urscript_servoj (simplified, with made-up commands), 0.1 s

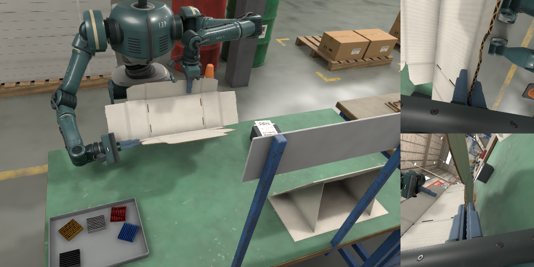R joints 32 32 -28 65 135 -82 -44, 503 -144 901, 0 100 7, 62 5 -78, 2. L joints 110 35 -97 115 107 -87 -13, 376 102 1023, 0 0 -100, -100 4 0, 3. Torso joints 372. Base. Camera 1344 -278 1679, -69 32 -65, 36 93 9
right: servoj([0.5507, 0.5510, -0.4972, 1.1343, 2.3493, -1.4266, -0.7624])
right: rq_move(250)
left: servoj([1.9284, 0.6163, -1.6919, 2.0148, 1.8697, -1.5269, -0.2355])
left: rq_move(249)
set_torso([0.372])
set_base([0.000, 0.000, 0.0000])

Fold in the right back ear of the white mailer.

right: servoj([0.5133, 0.5487, -0.4451, 1.1883, 2.3147, -1.4591, -0.9746])
right: rq_move(255)
left: servoj([1.9241, 0.6107, -1.6862, 1.9932, 1.8866, -1.5346, -0.2498])
left: rq_move(254)
